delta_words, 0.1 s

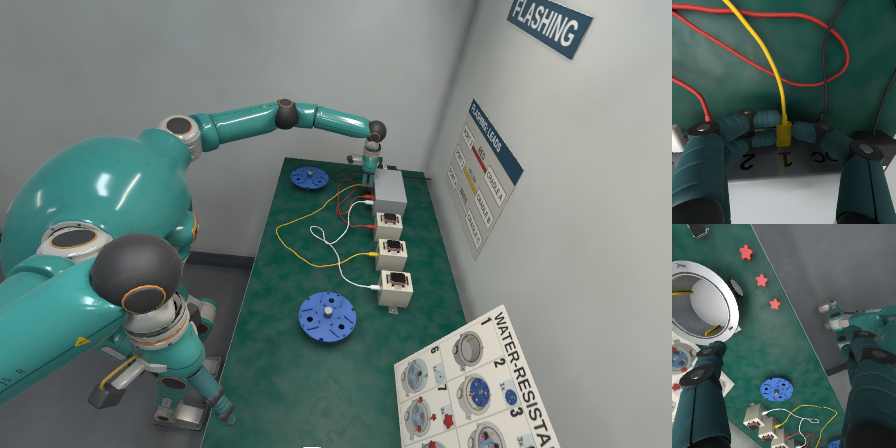R -155 492 207, -1 100 0, -89 0 46, 126, tips 0 -75 146, 12 74 147, -12 74 147. L 188 737 1082, 2 99 11, 5 -11 99, 12, tips 0 16 129, 12 -11 130, -12 -15 131. Base. Camera 769, 7 65 75, 99 -10 0

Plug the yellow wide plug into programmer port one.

R right 0i500500500 L left 2 up 10 near 1 tipaway 0 open 6t500502501i500494500m500499500 B500500500
